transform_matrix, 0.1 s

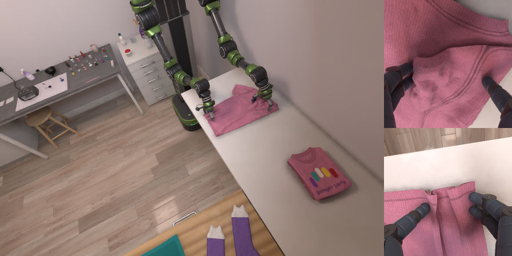R 659 -115 18, -1 0 -100, -100 4 1, 58, tips 0 -36 145, 12 39 147, -12 40 147. L 768 231 23, 0 0 -100, 96 28 0, 105, tips 0 62 145, 12 -61 147, -12 -60 147. Base. Camera 1329 -405 1009, -54 12 -83, 42 89 -15
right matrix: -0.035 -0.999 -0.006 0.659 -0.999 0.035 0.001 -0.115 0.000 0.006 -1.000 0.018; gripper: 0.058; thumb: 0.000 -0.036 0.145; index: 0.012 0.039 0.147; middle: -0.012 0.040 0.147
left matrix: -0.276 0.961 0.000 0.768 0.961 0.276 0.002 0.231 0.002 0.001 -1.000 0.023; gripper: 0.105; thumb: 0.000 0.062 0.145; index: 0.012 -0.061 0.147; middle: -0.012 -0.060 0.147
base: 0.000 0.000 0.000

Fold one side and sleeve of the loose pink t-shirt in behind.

right matrix: -0.035 -0.999 -0.004 0.659 -0.999 0.035 0.001 -0.115 -0.001 0.004 -1.000 0.017; gripper: 0.049; thumb: 0.000 -0.032 0.145; index: 0.012 0.034 0.146; middle: -0.012 0.034 0.147
left matrix: -0.276 0.961 -0.001 0.764 0.961 0.276 0.003 0.230 0.003 0.000 -1.000 0.022; thumb: 0.000 0.061 0.145; middle: -0.012 -0.061 0.147
